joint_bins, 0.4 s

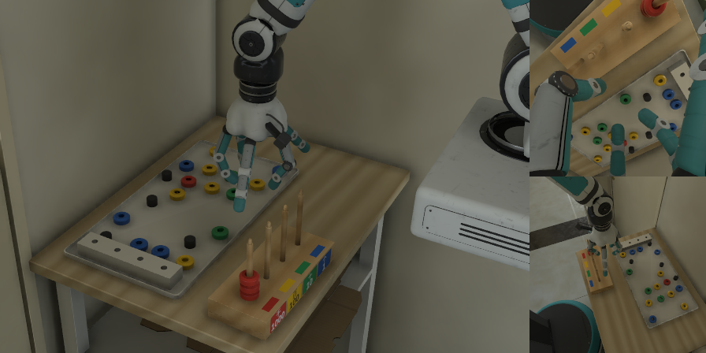R joints -10 22 125 1 33 12, 473 79 193, 0 1 -100, 100 -4 0, 53, tips 0 -35 147, 112 -36 130, 20 28 147, -20 28 147, -111 -36 131. Torso joints 765. Base. Camera -53 1099 915, 38 -76 -53, -89 -46 3

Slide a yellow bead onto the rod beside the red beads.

167 150 105 128 129 87 86 128 128 128 128 128 128 128 128 128 128 128 128 127 128 127 128 128 128 128
